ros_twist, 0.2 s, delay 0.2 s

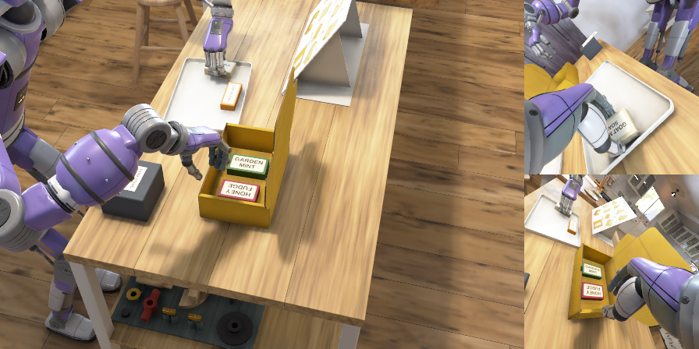R 540 -129 161, 17 1 -99, 47 88 9, 29, tips 15 25 125, 21 69 125, 4 69 126, -12 69 122. L 404 389 30, 11 3 -99, 5 100 3, 50, tips 14 -6 124, 21 -71 126, 4 -71 125, -12 -69 122. Base. Camera 863 -976 1088, -16 67 -72, 97 24 1

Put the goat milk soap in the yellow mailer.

right_twist: {linear: {x: 0.000, y: 0.000, z: 0.000}, angular: {x: 0.00, y: 0.00, z: 0.00}}
right_gripper: {position: 0.029}
right_thumb: {thumb_x: 0.000, thumb_y: 0.000, thumb_z: 0.000}
right_index: {index_x: 0.000, index_y: 0.000, index_z: 0.000}
right_middle: {middle_x: 0.000, middle_y: 0.000, middle_z: 0.000}
right_ring: {ring_x: 0.000, ring_y: 0.000, ring_z: 0.000}
left_twist: {linear: {x: -0.001, y: 0.000, z: 0.007}, angular: {x: 0.00, y: 0.00, z: 0.00}}
left_gripper: {position: 0.033}
left_thumb: {thumb_x: 0.000, thumb_y: -0.005, thumb_z: -0.001}
left_index: {index_x: 0.000, index_y: 0.006, index_z: 0.000}
left_middle: {middle_x: 0.000, middle_y: 0.000, middle_z: 0.000}
left_ring: {ring_x: 0.000, ring_y: 0.000, ring_z: 0.000}
cmd_vel: {linear: {x: 0.000, y: 0.000}, angular: {z: 0.00}}
